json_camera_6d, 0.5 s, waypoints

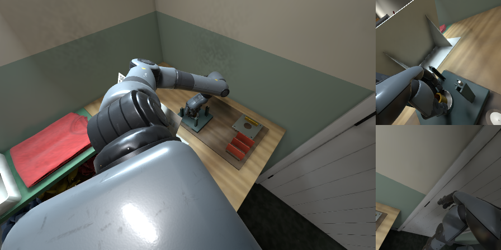R 472 -94 234, 0 57 82, 86 -42 30, 96, tips 17 -13 122, 29 106 123, 6 107 125, -18 107 121. L 30 -74 833, 0 57 82, 91 -34 24, 31, tips 17 -20 124, 25 -66 124, 6 -67 124, -14 -43 56. Base. Head 59 55. Camera 698, 0 -57 -82
{"right": {"position": [0.472, -0.094, 0.234], "rotation": [-0.515, -0.702, 0.493, 0.857, -0.421, 0.296], "gripper": 0.096, "thumb": [0.017, -0.013, 0.122], "index": [0.029, 0.106, 0.123], "middle": [0.006, 0.107, 0.125], "ring": [-0.018, 0.107, 0.121]}, "left": {"position": [0.030, -0.074, 0.833], "rotation": [-0.421, -0.746, 0.516, 0.907, -0.344, 0.243], "gripper": 0.031, "thumb": [0.017, -0.020, 0.124], "index": [0.025, -0.066, 0.124], "middle": [0.006, -0.067, 0.124], "ring": [-0.014, -0.043, 0.056]}, "base": [0.000, 0.000, 0.000], "head": [1.030, 0.959]}

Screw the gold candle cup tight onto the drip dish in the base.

{"right": {"position": [0.472, -0.095, 0.235], "rotation": [-0.515, -0.702, 0.493, 0.857, -0.421, 0.296], "gripper": 0.096, "thumb": [0.017, -0.013, 0.122], "index": [0.029, 0.106, 0.124], "middle": [0.006, 0.107, 0.125], "ring": [-0.018, 0.107, 0.121]}, "left": {"position": [0.035, -0.073, 0.832], "rotation": [-0.984, -0.148, 0.095, 0.176, -0.812, 0.557], "gripper": 0.029, "thumb": [0.016, -0.024, 0.124], "index": [0.025, -0.069, 0.124], "middle": [0.006, -0.069, 0.124], "ring": [-0.014, -0.041, 0.065]}, "base": [0.000, 0.000, -0.001], "head": [1.030, 0.958]}
